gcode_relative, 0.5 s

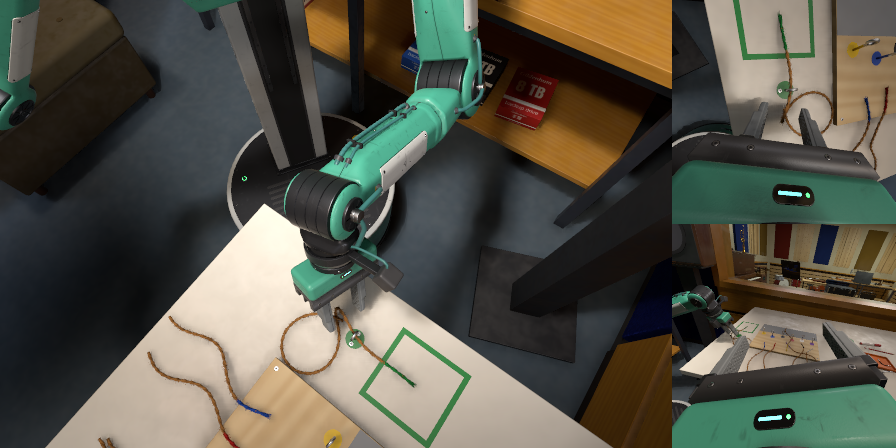R 467 -499 299, 73 67 -7, 66 -69 29, 110. L 576 -57 41, 42 -8 -91, 29 -93 22, 46. Camera 697 -70 643, -40 8 -91, 33 94 -7

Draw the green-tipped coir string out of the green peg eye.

T2 G91 G1 X1.7 Y-0.7 Z-3.5 A0.0 B0.0 C0.0 S6.1
